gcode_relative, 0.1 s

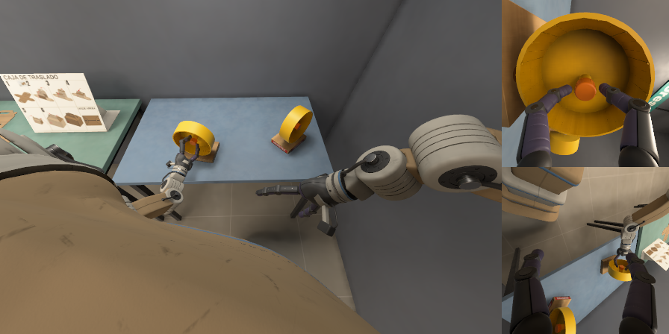R 254 31 299, -16 52 -84, -20 81 55, 126, tips 0 -74 146, 0 74 147. L 416 513 126, 96 29 3, -12 28 95, 42, tips 0 29 146, 0 -29 146. Base. Camera 77 34 721, 48 25 -84, 46 -89 0

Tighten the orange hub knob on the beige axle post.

T2 G91 G1 X-0.2 Y0.7 Z-0.1 A-10.7 B-3.6 C0.1 S41.7
